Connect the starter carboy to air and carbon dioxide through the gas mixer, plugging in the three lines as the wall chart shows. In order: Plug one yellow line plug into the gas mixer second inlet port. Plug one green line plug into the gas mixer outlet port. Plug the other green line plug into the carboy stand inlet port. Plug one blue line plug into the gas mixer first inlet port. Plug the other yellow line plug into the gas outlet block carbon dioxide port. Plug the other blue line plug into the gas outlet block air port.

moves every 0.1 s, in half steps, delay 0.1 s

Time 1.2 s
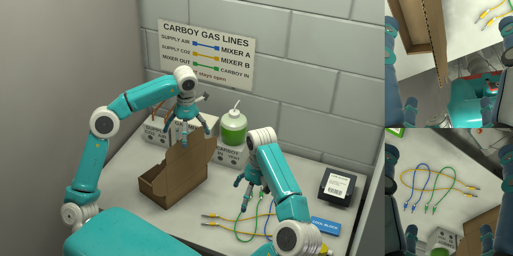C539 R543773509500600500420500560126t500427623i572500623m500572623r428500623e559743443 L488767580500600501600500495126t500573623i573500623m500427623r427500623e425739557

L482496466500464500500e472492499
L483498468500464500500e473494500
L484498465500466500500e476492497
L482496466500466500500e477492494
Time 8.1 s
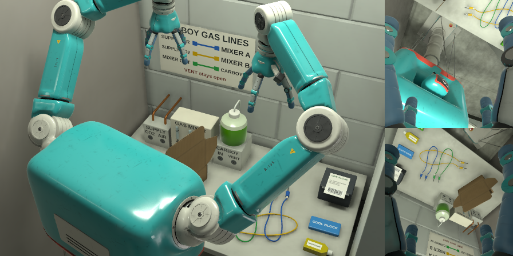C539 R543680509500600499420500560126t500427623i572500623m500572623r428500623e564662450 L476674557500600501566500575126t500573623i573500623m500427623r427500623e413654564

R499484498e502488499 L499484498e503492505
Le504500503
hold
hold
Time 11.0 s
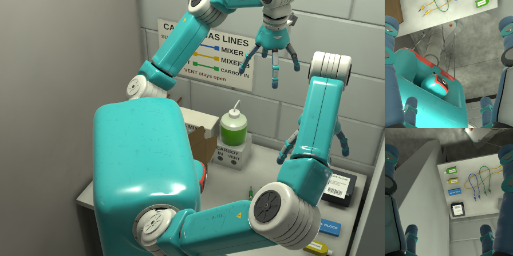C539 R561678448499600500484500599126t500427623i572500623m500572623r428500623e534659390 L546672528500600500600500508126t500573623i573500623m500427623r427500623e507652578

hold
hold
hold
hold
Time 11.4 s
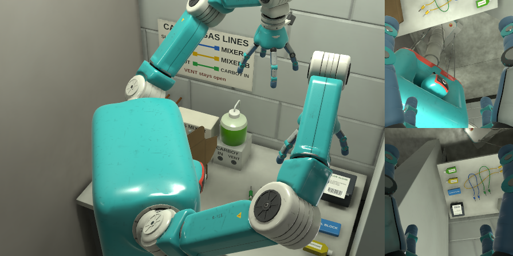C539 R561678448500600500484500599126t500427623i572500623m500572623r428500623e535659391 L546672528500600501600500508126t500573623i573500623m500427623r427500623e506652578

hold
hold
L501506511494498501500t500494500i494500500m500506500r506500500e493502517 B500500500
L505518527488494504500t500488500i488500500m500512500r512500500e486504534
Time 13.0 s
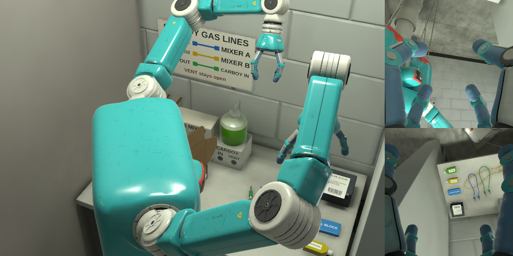C539 R561678448499600500484500599126t500427623i572500623m500572623r428500623e535659391 L551704567489586451578538550067t500543624i537500623m500463623r463500623e492675617

L483564572481470515500
L479564572481470515500
L472564573483470515500
L467566571485468515500
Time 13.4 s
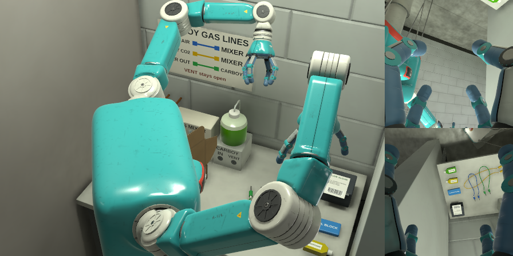C539 R561678448500600500484500599126t500427623i572500623m500572623r428500623e535659391 L547719583492577436560554558070t500542624i541500623m500459623r459500623e481684625

L461566568486466512500
L454564564488466511500
L448560561488466511500
L443560559488464508500
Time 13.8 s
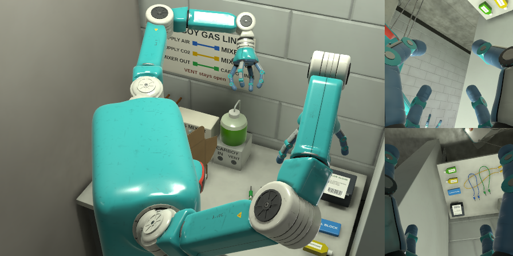C539 R561678448499600500484500599126t500427623i572500623m500572623r428500623e535659391 L538733597503569428539566565070t500542624i541500623m500459623r459500623e467690630

L436558556490464507500
L434556550490464507500
L430554548489464506500
L428552544488464504500
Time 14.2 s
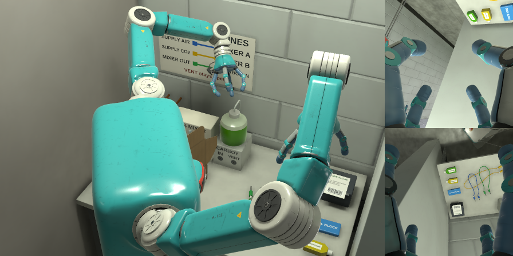C539 R561678448499600500484500599126t500427623i572500623m500572623r428500623e535659391 L525747609520564425517573567070t500542624i541500623m500459623r459500623e450692630

L426552540488464504500
L425552537489464506500e441498481
L424552535489464506500e445502481
L422552532489464506500
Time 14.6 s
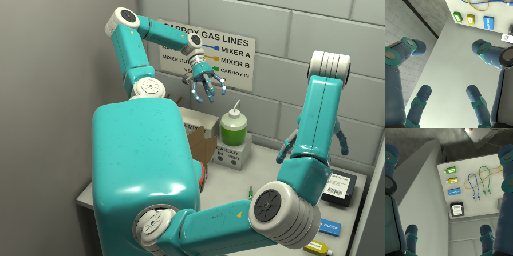C539 R561678448499600500484500599126t500427623i572500623m500572623r428500623e535659391 L509758618538558428496579562070t500542624i541500623m500459623r459500623e436691626

L421556530488464508500
L423558526488466511500
L428558522489466514500
L428560517490466519500e507492501
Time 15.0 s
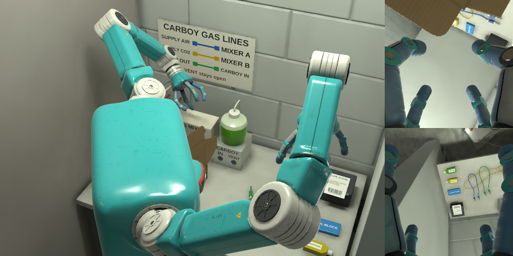C539 R561678448500600500484500599126t500427623i572500623m500572623r428500623e535659391 L493771624553555435476583550070t500542624i541500623m500459623r459500623e428691623

L434558512490470521500e522490507
L440560506494472523500e526498511
L449556502496472527500e518502509
L453554497498474530500
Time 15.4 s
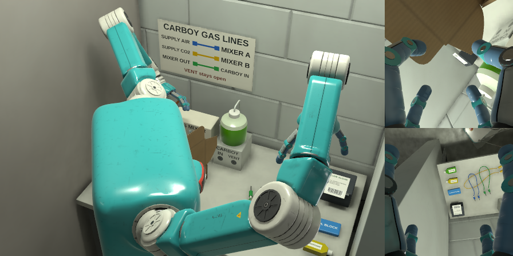C539 R561678448500600500484500599126t500427623i572500623m500572623r428500623e535659391 L479785626558560445452580537070t500542624i541500623m500459623r459500623e432689624

L461550493500476531500
L465546489502476530500
L468544487504478529500
L472542485507478530500
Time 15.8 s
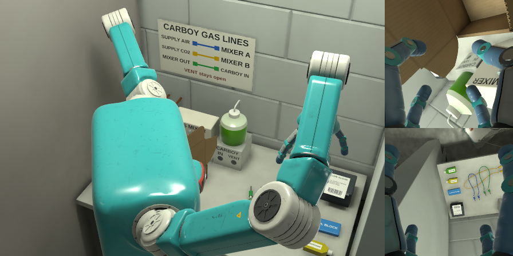C539 R561678448500600500484500599126t500427623i572500623m500572623r428500623e535659391 L471796625552573456429566526070t500542624i541500623m500459623r459500623e433690625

L478540484508478532500
L480538483508478532500
L483536480509478531500
L484534479511478530500
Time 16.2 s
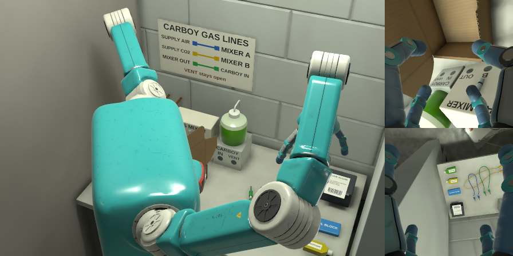C539 R561678448500600500484500599126t500427623i572500623m500572623r428500623e535659391 L466806622540586468413546516070t500542624i541500623m500459623r459500623e434689625

L486534478511478530500
L489532479513478529500
L488532477515480528500
L489534474516482530500
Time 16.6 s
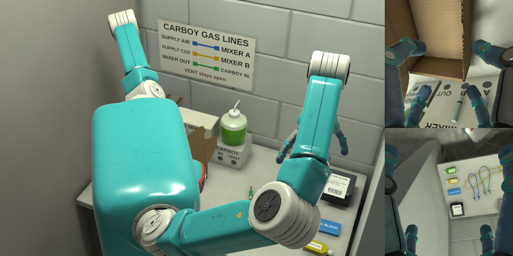C539 R561678448500600500484500599126t500427623i572500623m500572623r428500623e535659391 L463814618524595482403525503070t500542624i541500623m500459623r459500623e437691627

L492536472517486529500
L492534472519490528500
L496526479516494521500
L494520485510498515500e524532512
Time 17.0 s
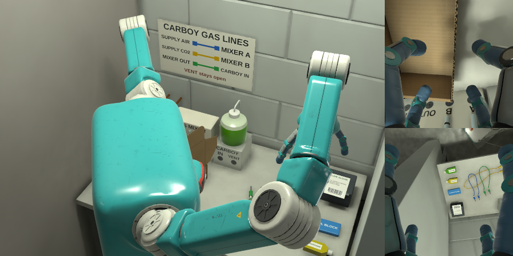C539 R561678448500600500484500599126t500427623i572500623m500572623r428500623e535659391 L461822612505600496400505495070t500542624i541500623m500459623r459500623e445698631

L496510493506500508500
hold
hold
L500498500
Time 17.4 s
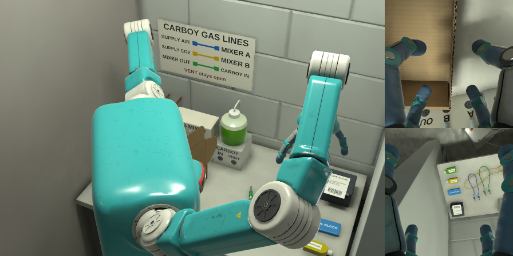C539 R560678448500600500484500599126t500427623i572500623m500572623r428500623e535659391 L460824611500600500400500495070t500542624i541500623m500459623r459500623e449702632

L500500500
L496510502
L496524505500502500500
L497538506
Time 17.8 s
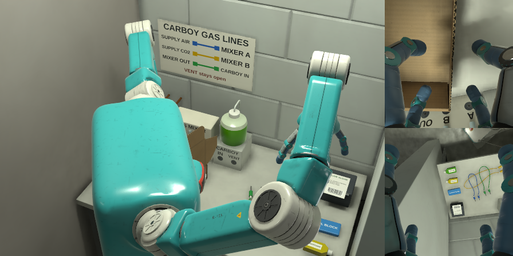C539 R561678448500600500484500599126t500427623i572500623m500572623r428500623e535659391 L460826611500600500400500495070t500542624i541500623m500459623r459500623e449703633

L497544506
L496544505
L497540504499502498500
L498530501
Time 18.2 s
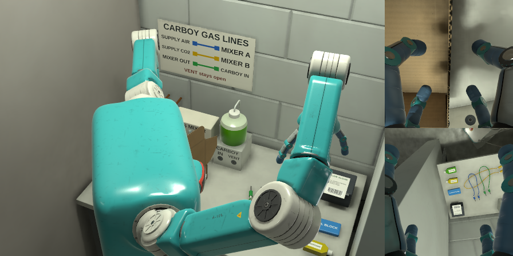C539 R561678448500600500484500599126t500427623i572500623m500572623r428500623e535659391 L460835613500600500400500496070t500542624i541500623m500459623r459500623e453712634

L500520500
L500508500
hold
hold
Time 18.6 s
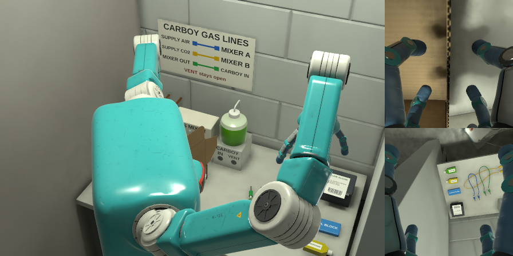C539 R561678448500600500484500599126t500427623i572500623m500572623r428500623e535659391 L460839613500600500400500497070t500542624i541500623m500459623r459500623e455717634

Lt500481500i488500501m500512501r512500501
Lt500486503i492500503m500508503r508500503
Lt500481500i487500500m500513500r513500500
Lt500479496i486500498m500514498r514500498
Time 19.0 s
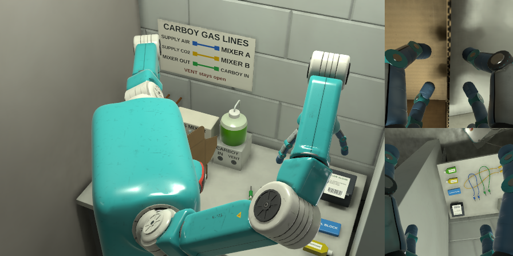C539 R561678448500600500484500599126t500427623i572500623m500572623r428500623e535659391 L460839613500600500400500497049t500528625i534500625m500466625r466500625e455717634

Lt500477494i484500497m500516497r516500497
Lt500478492i486500497m500514497r514500497
Lt500484494i487500497m500513497r513500497
Lt500489494i487500496m500513496r513500496
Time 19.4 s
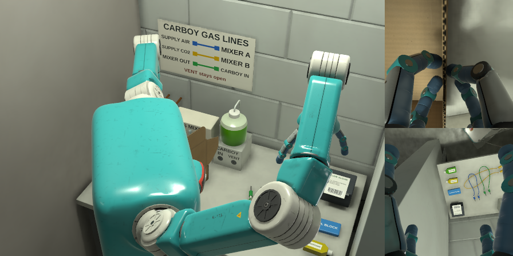C539 R561678448500600500484500599126t500427623i572500623m500572623r428500623e535659391 L460839613500600500400500497007t500502619i518500622m500482622r483500622e455717634

Lt500488493i487500495m500514495r513500495
Lt500486491i486500494r513500495
Lt500484490i487500494r513500494
Lr513500493
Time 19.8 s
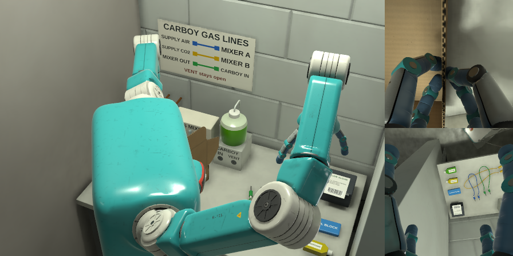C539 R561678448500600500484500599126t500427623i572500623m500572623r428500623e535659391 L460839613500600499400500497003t500500619i515500622m500484623r491500621e455717634

Li487501494m499513494r513500493
L497490499501500502500i487501494m499513494
L495482498
L487480489503502501500
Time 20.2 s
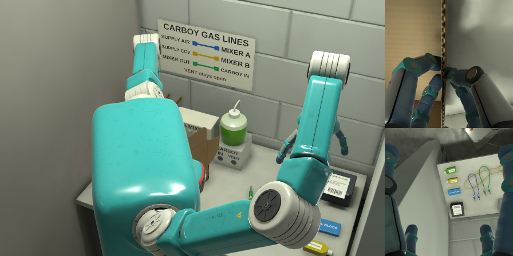C539 R561678448500600500484500599126t500427623i572500623m500572623r428500623e535659391 L459838613500600500400500497002t500499620i515500623m500483623r491500621e454715634

L478484480503508501500
L475490473500518500500
L475494473500526500500
L477496478500530500500
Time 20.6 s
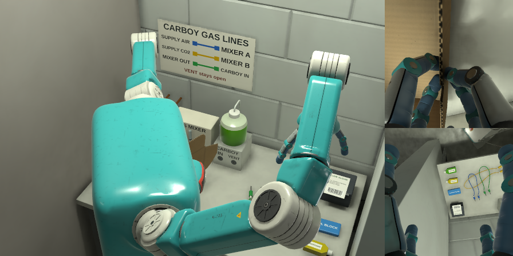C539 R561678448500600500484500599126t500427623i572500623m500572623r428500623e535659391 L455836608500600501400500506002t500499620i515500623m500483623r491500621e452715634

L485498483498532501500
L487498489498532501500
L491498491500532500500e509504500
Re499498498 L491498491500532500500e512506501
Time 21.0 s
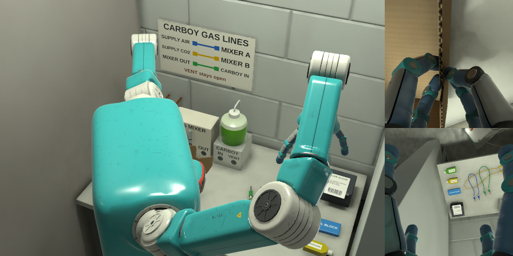C539 R561678448500600500484500599126t500427623i572500623m500572623r428500623e535659391 L452835605499600500404499529002t500499620i515500623m500483623r491500621e452716634

L494498492500532500500
L494498492500532500500
L494498492500532500500
L495498491500530500500
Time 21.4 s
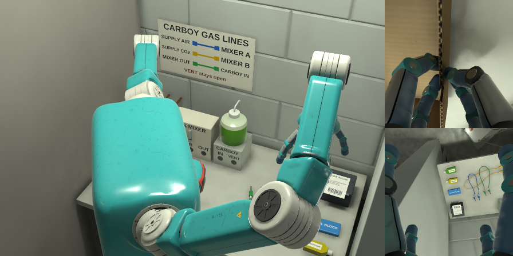C539 R561678448499600500484500599126t500427623i572500623m500572623r428500623e535659391 L451836603500600501414499552002t500499620i515500623m500483623r491500621e454717634

L495498491500530500500
L493498490500532500500e495506498
L493498490500532500500e496506500
L491498491500530500500
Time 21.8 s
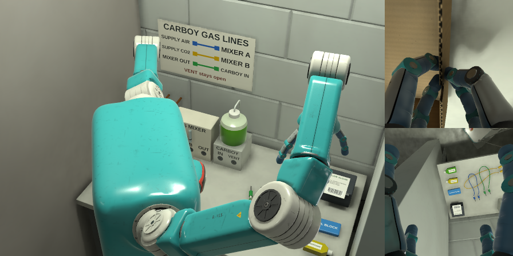C539 R561678448499600500484500599126t500427623i572500623m500572623r428500623e535659391 L449836601500600501429499570002t500499620i515500623m500483623r491500621e454718634

L492498488500530500500
L489498488500530500500
L485498488500532500500e496508500
L476498488500532500500e491508500
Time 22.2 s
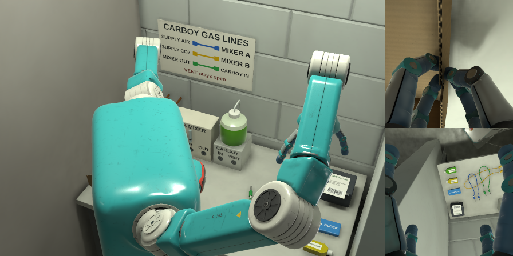C539 R561678448499600500484500599126t500427623i572500623m500572623r428500623e535659391 L447836598500600501450499586002t500499620i515500623m500483623r491500621e454720634

L468498487500530500500e488510499
L463504490500520500500e491514500
L466510495500512500500
L478514498
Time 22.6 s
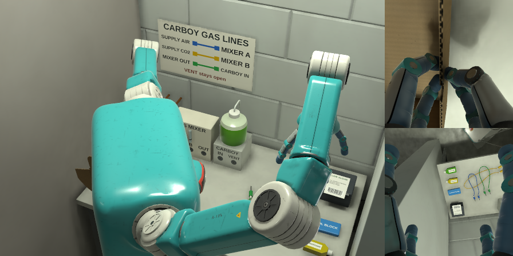C539 R561678448500600500484500599126t500427623i572500623m500572623r428500623e535659391 L441837596500600501463499593002t500499620i515500623m500483623r491500621e452722634

L493514499
L498510501
hold
hold
